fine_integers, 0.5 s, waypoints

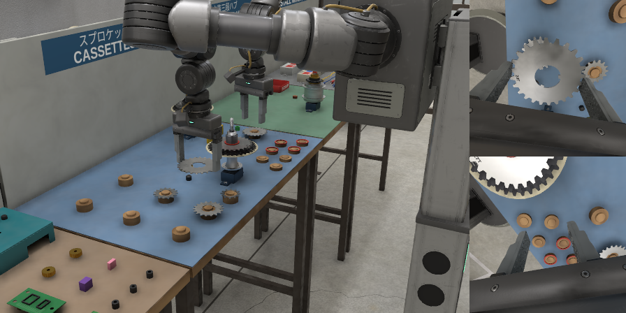R 457 -109 156, 0 0 -100, 97 -25 0, 54. L 436 243 149, 0 0 -100, 100 -7 0, 95. Base. Camera -190 1253 648, 43 -82 -38, -89 -46 0
45727,-10871,15629,-24817,-19237,3,5418,43576,24346,14916,-22963,-21406,-57,9486,0,0,0

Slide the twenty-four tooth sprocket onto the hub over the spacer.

44652,-21826,6680,-24832,-19242,35,5418,45336,11071,20654,-24192,-20096,13,8504,-4,0,1
